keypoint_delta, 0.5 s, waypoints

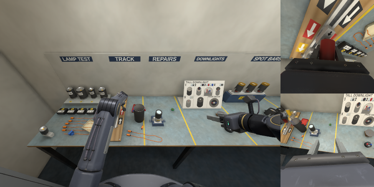R 383 391 299, -15 67 72, 98 0 20, 55. L -241 691 633, -44 87 24, -80 -25 -54, 45. Base. Camera 774, 0 63 78, 100 0 0

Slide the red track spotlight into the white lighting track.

R500500500 L500500515481494489518505514 B500500500
